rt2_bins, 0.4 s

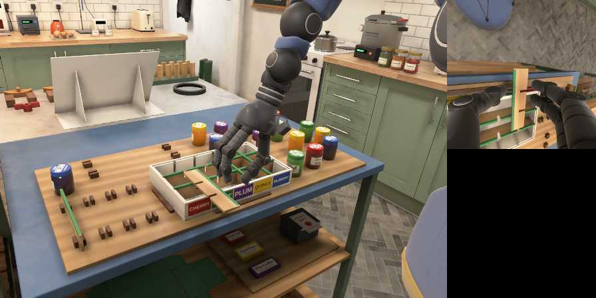R 358 -515 136, 36 23 -90, 77 47 43, 46, tips 0 -40 177, 15 29 178, -15 28 178. Base. Camera 424 172 525, -5 -90 -43, -100 3 5

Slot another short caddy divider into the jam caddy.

0 121 127 125 142 103 127 202 128 134 128 128 127 128 128 128 128 128 128 128
